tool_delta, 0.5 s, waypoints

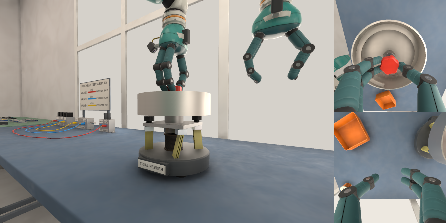R 243 -78 342, 0 100 0, -86 0 50, 48, tips 0 -33 145, 12 32 146, -12 32 146. L 18 -54 382, 0 100 0, 59 0 81, 32, tips 0 24 145, 12 -25 146, -12 -25 147. Base. Camera 143, 0 2 100, 100 0 0

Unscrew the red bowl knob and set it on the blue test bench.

R500500500500500500501t500501500i500500500m500500500 L501499500500499366485t500487496i500509497m500511497
